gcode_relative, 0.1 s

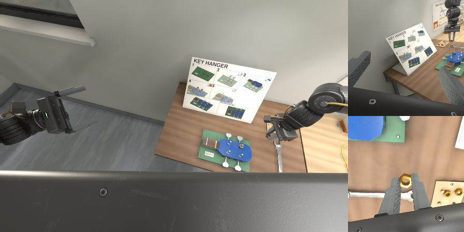R 373 -462 113, 0 -1 -100, 100 1 0, 18. L 379 295 356, 47 -88 -7, -83 -41 -39, 110. Base. Camera 116 0 744, 50 0 -87, 1 -100 0

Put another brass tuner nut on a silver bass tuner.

T1 G91 G1 X-11.7 Y20.2 Z-0.7 A-0.2 B-0.4 C3.2 S0.0
